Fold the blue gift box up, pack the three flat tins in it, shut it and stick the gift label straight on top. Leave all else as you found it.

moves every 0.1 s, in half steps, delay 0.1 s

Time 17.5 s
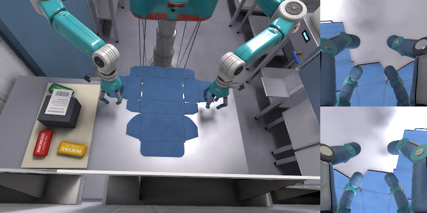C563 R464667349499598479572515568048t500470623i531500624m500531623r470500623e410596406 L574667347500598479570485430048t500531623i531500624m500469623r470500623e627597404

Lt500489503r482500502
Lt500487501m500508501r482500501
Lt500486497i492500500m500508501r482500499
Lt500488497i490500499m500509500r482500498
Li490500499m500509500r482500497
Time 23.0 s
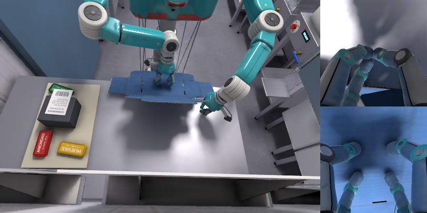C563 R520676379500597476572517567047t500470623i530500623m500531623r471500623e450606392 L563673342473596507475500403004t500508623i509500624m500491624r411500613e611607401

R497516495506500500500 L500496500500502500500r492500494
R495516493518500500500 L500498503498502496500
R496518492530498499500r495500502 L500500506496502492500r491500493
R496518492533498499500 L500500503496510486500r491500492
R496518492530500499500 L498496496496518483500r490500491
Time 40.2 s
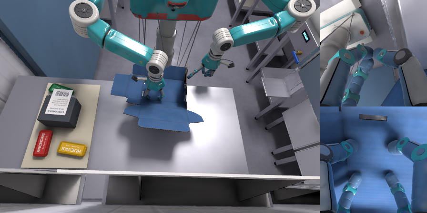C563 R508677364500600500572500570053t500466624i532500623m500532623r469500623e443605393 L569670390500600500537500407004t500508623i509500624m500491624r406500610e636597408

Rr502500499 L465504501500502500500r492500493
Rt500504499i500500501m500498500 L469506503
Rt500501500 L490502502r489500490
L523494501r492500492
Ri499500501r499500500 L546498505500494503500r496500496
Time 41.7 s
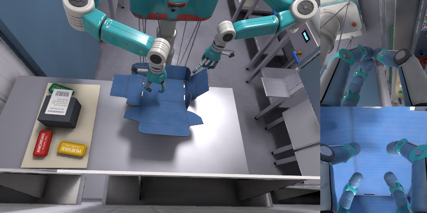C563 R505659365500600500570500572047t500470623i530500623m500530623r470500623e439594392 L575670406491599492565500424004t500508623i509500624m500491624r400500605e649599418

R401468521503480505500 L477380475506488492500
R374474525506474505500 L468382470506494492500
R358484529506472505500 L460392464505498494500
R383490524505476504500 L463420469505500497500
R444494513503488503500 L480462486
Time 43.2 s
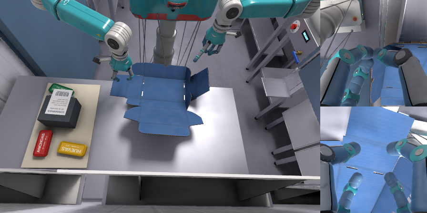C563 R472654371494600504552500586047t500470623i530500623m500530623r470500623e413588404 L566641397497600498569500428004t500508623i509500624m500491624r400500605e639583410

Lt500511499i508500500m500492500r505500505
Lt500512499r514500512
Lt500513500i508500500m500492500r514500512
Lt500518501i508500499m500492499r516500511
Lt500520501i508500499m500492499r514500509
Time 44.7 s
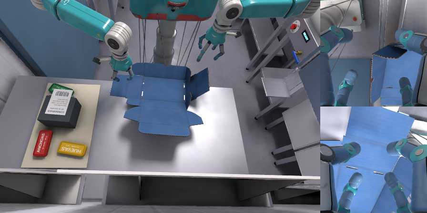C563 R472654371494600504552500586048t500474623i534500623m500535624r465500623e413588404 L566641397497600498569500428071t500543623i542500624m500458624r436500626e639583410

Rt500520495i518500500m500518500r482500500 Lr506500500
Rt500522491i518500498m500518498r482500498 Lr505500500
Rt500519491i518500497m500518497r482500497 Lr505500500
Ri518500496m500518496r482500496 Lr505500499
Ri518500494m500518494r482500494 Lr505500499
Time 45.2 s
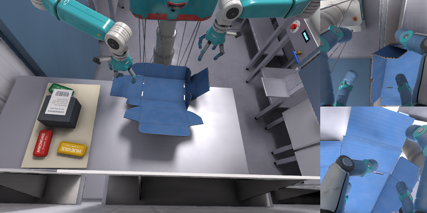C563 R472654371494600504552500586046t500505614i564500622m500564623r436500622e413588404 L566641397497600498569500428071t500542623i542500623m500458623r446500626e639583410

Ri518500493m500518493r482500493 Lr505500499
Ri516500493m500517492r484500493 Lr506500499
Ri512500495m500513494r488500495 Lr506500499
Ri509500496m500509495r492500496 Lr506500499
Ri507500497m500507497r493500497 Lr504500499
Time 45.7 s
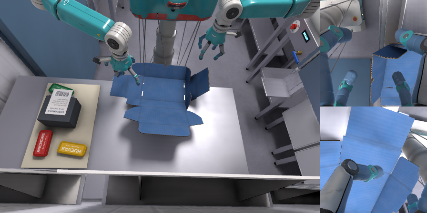C563 R472654371494600504552500586066t500507613i586500614m500587614r414500614e413588404 L566641397497600498569500428071t500543623i542500623m500458623r454500624e639583410

Ri501500501m500501501r499500501 Lr503500499
Ri507500496m500505497r494500497
Ri507500495m500507495r493500495
Ri509500493m500508494r492500494
Rr494500495
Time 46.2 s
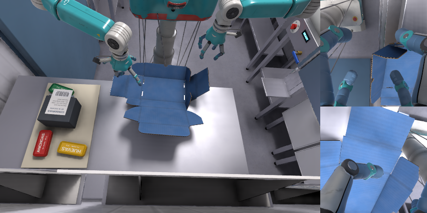C563 R472654371494600504552500586075t500507613i595500609m500595609r405500609e413588404 L566641397497600498569500428071t500543623i542500623m500458623r457500624e639583410

hold
hold
hold
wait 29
R458506485499490502500e483492514 L472496447501504496500e458496475
R419514468499478502500 L445494395502506491500e415494454
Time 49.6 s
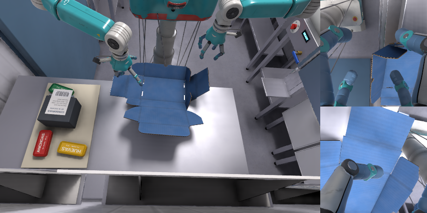C563 R470654370494600503549500587078t500507613i598500607m500598607r403500607e411588405 L565641393498600498569500427071t500543623i543500623m500458623r457500624e636583408

R406522459500476500500 L425494387502506491500
R418526464502478501500 L420498411501506493500
R434524470500482503500 L414512440
R447524473499484502500 L405532464
R455530475499486502500 L397560476
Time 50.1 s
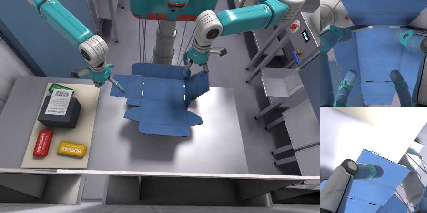C563 R449661360492600503532500595078t500507613i598500607m500598607r403500607e405590410 L542644372504600500566498425071t500543623i543500623m500458623r457500624e607585398

R467532477500490500500 L408582482
R484532481 L438596489
R497534485499498502500 L466598497
R506540487 L483592501
R512544489 L492578501
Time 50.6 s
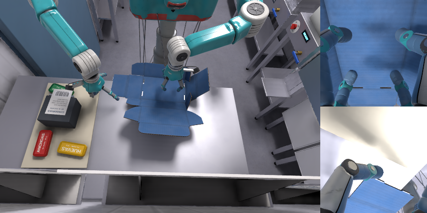C563 R445673354492600502527500596078t500507613i598500606m500598607r403500607e407596408 L527671369504600500566497425071t500543623i543500623m500458623r457500624e589600398

R523534491e526520482 L497556500
R536524494e530512481 L499538502
R548512496 L500518503
R553506503 Lm500499500r499500500
R535484524500502500500 Lm500498500r498500500
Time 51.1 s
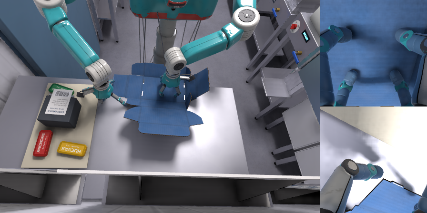C563 R455678354491600502528500596078t500507613i598500606m500598607r406500610e415600403 L527677368503600499566498425072t500543623i543500623m500458623r458500623e588604399

R520462548501504498500r496500497 Lm500497501r497500501
R521452562500508500500r494500495 Lr495500502
R537458565500512500500r494500495 Li501500499m500496502r494500502
R554468554500516500500r497500497 Lr493500502
R564478536500518500500r501500501
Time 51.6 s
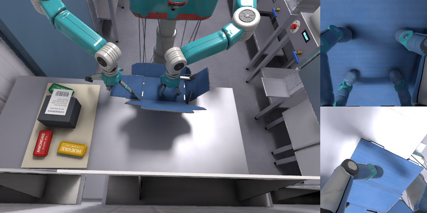C563 R463669368491600503536501593078t500507613i598500606m500598607r401500606e411595406 L527677368502600499566498425072t500543623i543500623m500458623r459500623e588604399

R568488519501520498500r500500499
R565498500501520498500r500500499e547504469
R555510481500518500500r501500500e553510469
R546520468500512500500r503500502
R530524468500506500500r499500500
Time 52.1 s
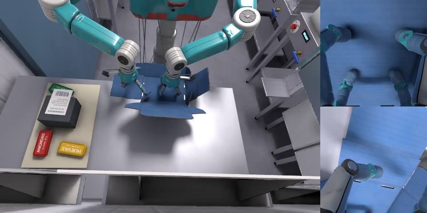C563 R480670366492600504551500586078t500507613i598500606m500598607r405500609e422598398 L527677368502600499566498425072t500543623i544500622m500458623r459500624e588605399

R514520478500502500500r496500497
R490494497500498500500r494500495
R466466513500492500500r496500496
R443462509500484500500r498500498
R432474500500480500500
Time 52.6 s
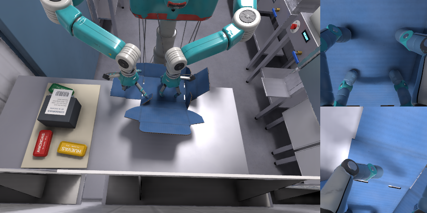C563 R473667365492600504545500589078t500507613i598500606m500598607r400500605e419596400 L527677368502600499566498425071t500543623i544500622m500458623r459500624e588605399

R453488497500486500500
hold
R498498499
hold
hold
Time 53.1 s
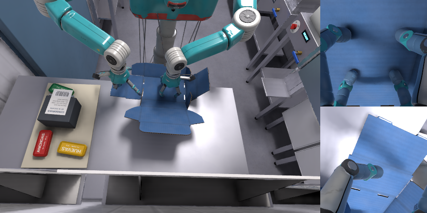C563 R469666365492600503541500591078t500507613i598500606m500598607r400500605e415595402 L527677368502600499566498425071t500543623i544500622m500458623r459500624e588605399

hold
hold
R501498498r501500501
hold
hold
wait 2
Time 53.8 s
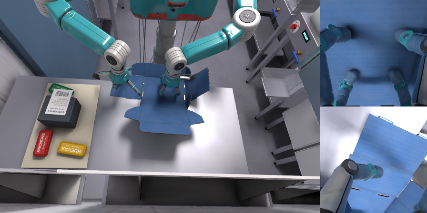C563 R469666365492600503541501591078t500507613i598500606m500598607r401500606e415595402 L527677368502600499566498425071t500543623i544500622m500458623r459500624e588605399

R471502491500494500500r501500500
R443506493502488501500
R431498538502494504500
R436488590504504508500
R453490617503510505500
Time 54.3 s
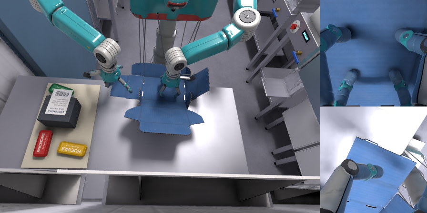C563 R456666373489599504538501592078t500507613i598500606m500598607r404500608e405592410 L527677368502600499566498425072t500543623i544500622m500458623r459500624e588605399

R466502623503510503500e445480556
R477516622502510501500r497500498
R483526622502510501500
R494538621502510501500
R511546614
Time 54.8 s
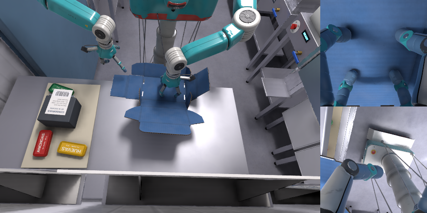C563 R451673409487599506547501588078t500507613i598500606m500598607r401500606e393591423 L527677368502600499566498425071t500543623i544500622m500458623r459500624e588605399

R540534573
R560512522
R553496484
R530486465501498498500
R513474445500490497500
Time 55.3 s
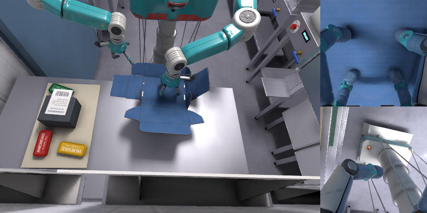C563 R461675412488599506547500588078t500507613i598500606m500598607r402500606e399599416 L527677368502600499566498425071t500543623i544500622m500458623r458500624e588605399

R504464427500480497500r501500501
R513464422500474497500r501500501
R528472427498472496500r501500500
R545482438498468496500
R553492456500466497500r499500499
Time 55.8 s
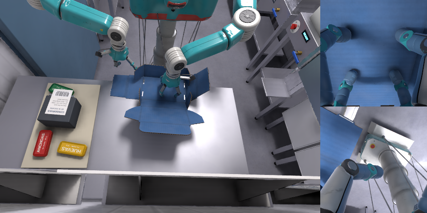C563 R469668392489599503521500598078t500507613i598500606m500598607r407500611e406595409 L527677368502600499566498425071t500543623i544500622m500458623r458500624e588605399

R555500476498466499500r498500498e544504464
R551508493497466497500r495500496e540508471
R545518506498466496500r492500494
R535524511500472497500
R516512509r494500494
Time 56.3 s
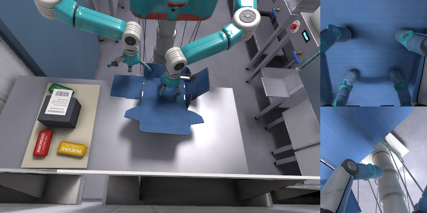C563 R480671391491600499494500600078t500507613i598500606m500598607r402500607e416598402 L527677368502600499566498425071t500543623i544500622m500458623r458500624e588605399

R495492506500504500500r496500496
R469474505502522501500r498500499
R450466513500538503500r499500500
R441474529500544503500r503500503
R441490539500540503500r502500502
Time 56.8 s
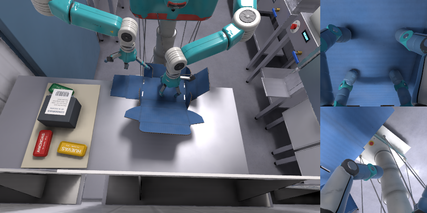C563 R470666396490599502520500598078t500507613i598500606m500598607r401500606e408594407 L527677368502600499566498425071t500543623i544500622m500458623r458500624e588605399

R445500522502528504500r502500502
R452504488503514505500r501500501
R462502434504506508500
R470502396502502510500
R485500425
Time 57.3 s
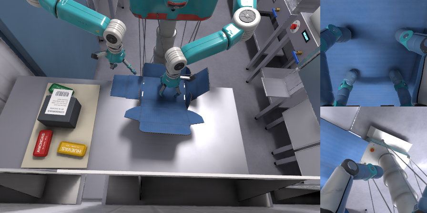C563 R459667383484599505531500595078t500507613i598500606m500598607r402500606e404593410 L527677368502600499566498425071t500543623i544500622m500458623r458500624e588605399

R495498472
hold
hold
R501510462498500496500 L502512504
R504524422498498493500
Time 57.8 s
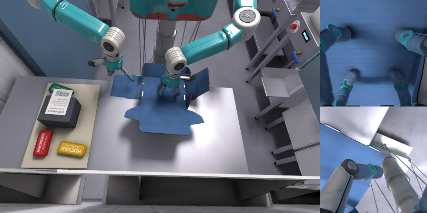C563 R459668379485599505530500595078t500507613i598500606m500598607r402500606e406593409 L527677368502600499566498425071t500543623i544500622m500458623r458500624e588605399

R504530406500500494500 L505512504501498496500
R504528412501502496500e546522468 L505514504i500500501m500498500r497500499
R504524430504506495500e540518474 Lm500498499r496500498
R510518451504508495500 Lm500497499
R536514476507512495500 Li499500500m500496500r495500499
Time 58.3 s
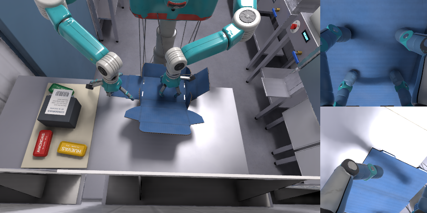C563 R461675358490599508534496594078t500507613i598500606m500598607r402500606e417599402 L527677368502600500567498426072t500543623i544500623m500458622r457500622e588605399

R561508496511518493500 Lm500495501r495500501
R563500512521526491500 Li498500501m500496502r496500502
R550494524529536488500
R540488539531544479500r500500499 Li499500500m500499502r500500502
R534484550530550471500r500500499 Lr500500503
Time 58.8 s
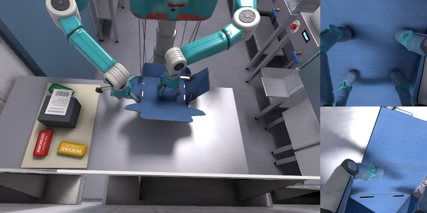C563 R475675364510595531560470574078t500507613i598500606m500598607r408500611e424605399 L527677368503600500567498426072t500543623i543500623m500457622r457500622e588605399

R535486551524554465500e450520531 Lm500499503r501500503
R538492548517556465500r496500497e442522540 Lr502500503
R539500541505552463500r493500495e436526551 Lr501500502
R540508534495552462500r494500495e435530558 Lm500498501r500500501
R542512525489554467500r494500494e444528557
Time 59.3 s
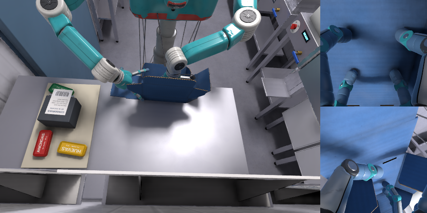C563 R485675374551582524573443538078t500507613i598500606m500598607r401500606e409612411 L527677368502600499566498425071t500543623i542500623m500458624r458500624e589605399

R543510518484552476500r499500499 L505514504501500496500
R542506512485552487500r499500499
R540500508491550495500
R533490502500538497500r501500500
R521480494507524498500r501500501
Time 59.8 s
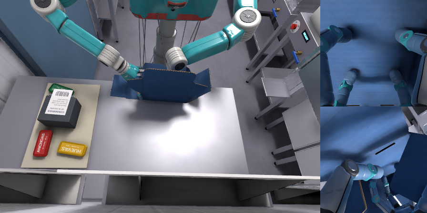C563 R496676376564576490577436508078t500507613i598500606m500598607r399500604e402613417 L527677368501600499566498425071t500543623i542500623m500458624r458500624e589605399

R511472491510512501500r500500501
R505466488514504502500r499500499
R503468487516502506500
R500478487515502510500r503500502
R499488492r503500503
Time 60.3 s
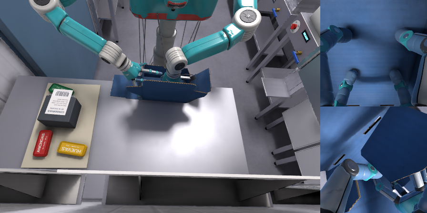C563 R497669374561579496579439493078t500507613i598500606m500598607r401500606e404610414 L527677368501600499566498425071t500543623i542500623m500458624r458500624e589605399

Rr503500503
Rr505500504
R500498497500498503500r503500503
hold
hold
